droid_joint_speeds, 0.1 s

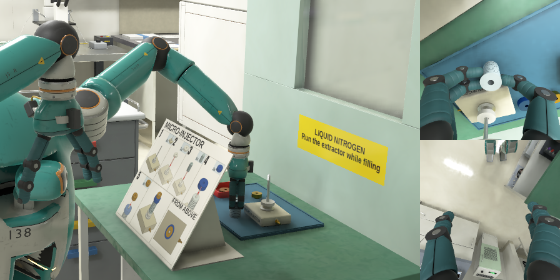R joints 107 56 -51 110 116 -111 -5, 354 -114 326, 0 0 -100, 0 100 0, 126, tips 0 -75 146, 12 74 147, -12 74 147. L joints 75 124 -106 102 -70 53 110, 210 632 39, -1 0 -100, -58 82 1, 24, tips 0 23 129, 12 -18 131, -12 -17 130. Torso joints 475. Base. Camera 1189 -831 696, -57 78 -26, 80 60 3

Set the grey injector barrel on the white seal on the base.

[0.00, 0.00, 0.00, 0.00, 0.00, 0.00, 0.00, 0.00, 0.000, 0.000, 0.000, 0.000, 0.000, 0.000, 0.000, 0.000, 0.000, 0.01, 0.06, 0.08, 0.02, 0.00, 0.09, -0.01, 0.93, 0.000, 0.000, 0.000, 0.000, 0.000, 0.000, 0.000, 0.000, 0.000, 0.000, 0.000, 0.000, 0.00]
